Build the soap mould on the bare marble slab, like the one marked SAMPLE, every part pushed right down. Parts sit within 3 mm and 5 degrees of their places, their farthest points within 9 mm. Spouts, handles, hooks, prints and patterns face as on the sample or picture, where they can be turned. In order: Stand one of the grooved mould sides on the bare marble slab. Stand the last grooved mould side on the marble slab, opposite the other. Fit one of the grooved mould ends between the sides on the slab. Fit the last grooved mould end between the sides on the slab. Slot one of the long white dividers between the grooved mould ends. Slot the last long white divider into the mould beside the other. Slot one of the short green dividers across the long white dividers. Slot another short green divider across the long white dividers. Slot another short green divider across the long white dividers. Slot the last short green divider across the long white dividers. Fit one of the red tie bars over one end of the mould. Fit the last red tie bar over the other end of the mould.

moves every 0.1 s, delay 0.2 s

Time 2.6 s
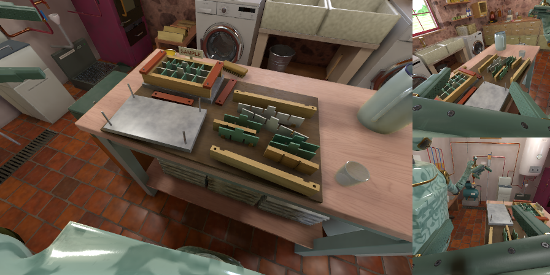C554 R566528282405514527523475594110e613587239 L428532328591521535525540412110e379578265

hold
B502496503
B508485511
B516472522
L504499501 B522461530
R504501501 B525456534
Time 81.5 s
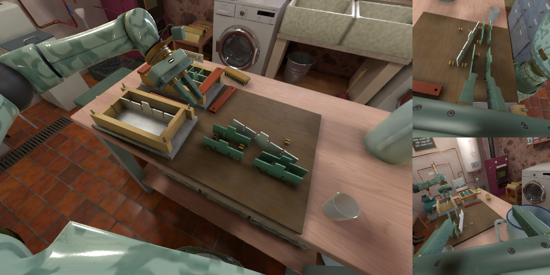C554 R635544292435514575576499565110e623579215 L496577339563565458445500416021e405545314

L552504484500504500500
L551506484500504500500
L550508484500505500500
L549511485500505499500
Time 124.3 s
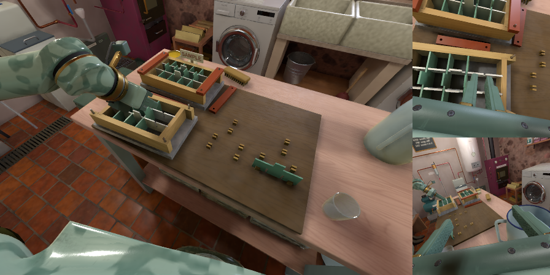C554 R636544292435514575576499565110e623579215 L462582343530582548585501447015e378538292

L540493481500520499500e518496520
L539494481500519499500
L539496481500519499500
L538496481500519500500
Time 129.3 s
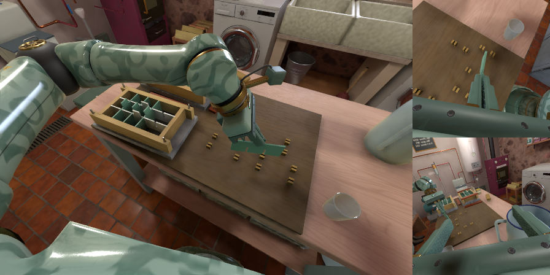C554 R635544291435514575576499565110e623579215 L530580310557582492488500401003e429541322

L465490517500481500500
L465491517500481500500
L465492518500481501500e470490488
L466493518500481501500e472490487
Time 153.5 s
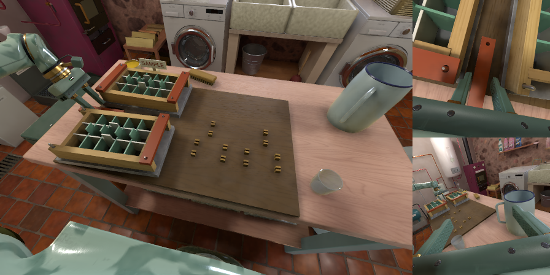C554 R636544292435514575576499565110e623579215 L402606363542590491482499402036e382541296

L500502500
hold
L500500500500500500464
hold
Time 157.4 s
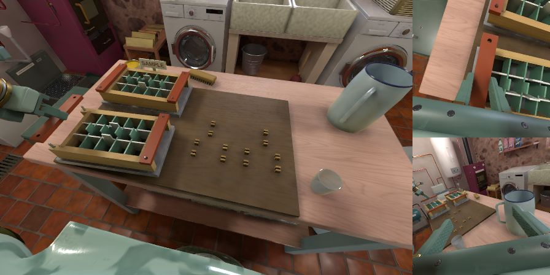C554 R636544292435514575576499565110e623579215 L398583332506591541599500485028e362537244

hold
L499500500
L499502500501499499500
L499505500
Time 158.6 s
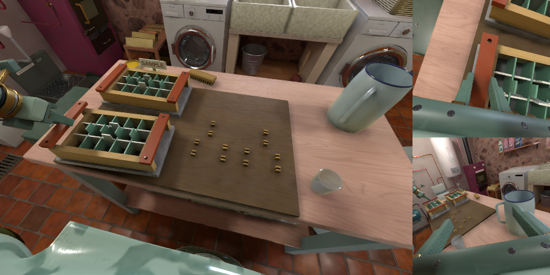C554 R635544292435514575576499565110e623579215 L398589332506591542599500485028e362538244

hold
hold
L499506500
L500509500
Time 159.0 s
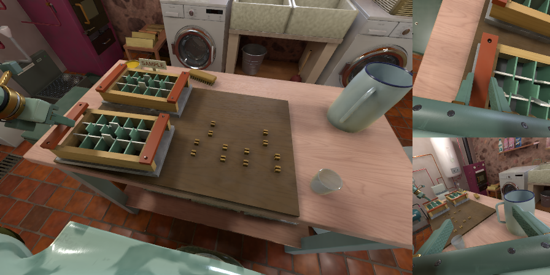C554 R635544292435514575576499565110e623579215 L398590332506591542599500486028e362538244

L500512501
L500514501
L499514501
L499517501
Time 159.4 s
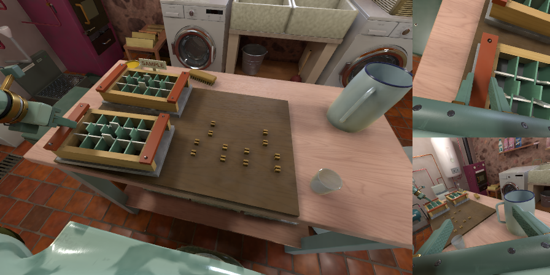C554 R635544292435514575576499565110e623579216 L398592332507589544599500485028e362538243

hold
hold
hold
L499508501
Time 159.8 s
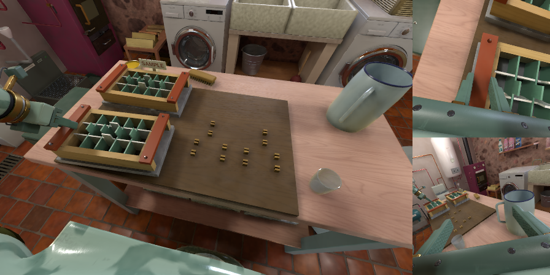C554 R635544292435514575576499565110e622579216 L397593333506590543599500485028e362537245

L499503500499500500510
L499502500
hold
hold
L500498500
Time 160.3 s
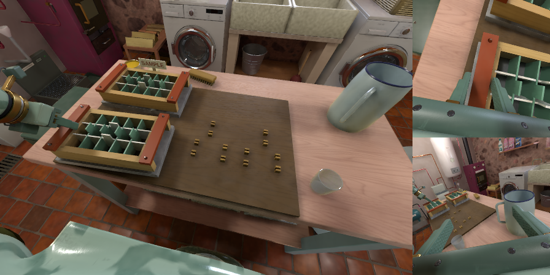C554 R636544292435514575576499565110e623579215 L398593332506590542599500485038e362537243

L500492500
L500483498
L497472493e500502491
L493464488e501502487
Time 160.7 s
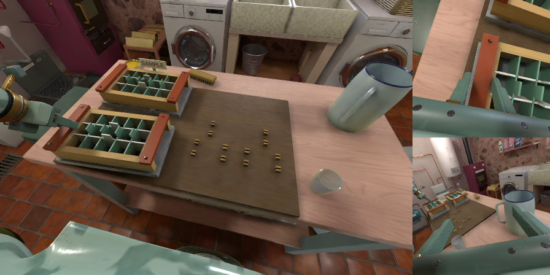C554 R636544292435514575576499565110e623579215 L398592332506591542599500485038e362537244

L488460481e501501478
L485461475500500500532e503500475
L483464472
L484471472
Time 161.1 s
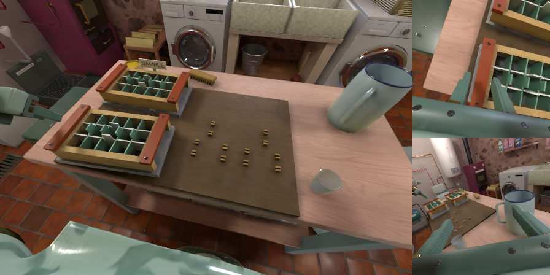C554 R636544292435514575576499565110e623579215 L395578327506590542599500485038e363538238

L487482478
L491493485
L495499492
hold
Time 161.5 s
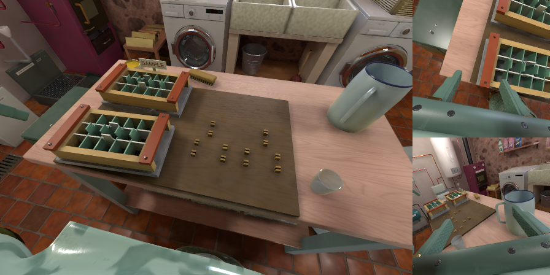C554 R636544292435514575576499565110e623579215 L389566317507590543599500485070e364537227

hold
hold
hold
hold
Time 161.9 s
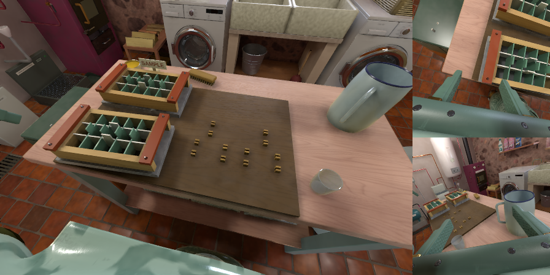C554 R636544292435514575576499565110e623579215 L388565314507590542599500485070e365537225

hold
hold
hold
hold
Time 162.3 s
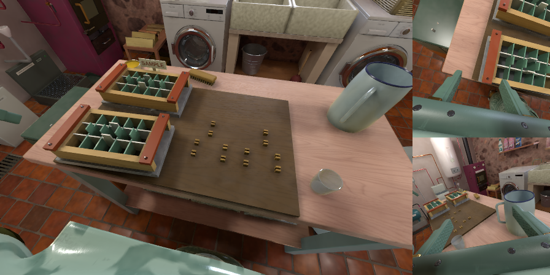C554 R636544292435514575576499565110e623579215 L388565314507590542599500485070e365537225

hold
hold
hold
hold
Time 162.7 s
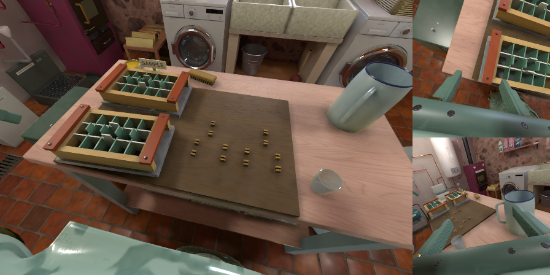C554 R636544292435514575576499565110e623579215 L388565314507590542599500485070e365537225

done
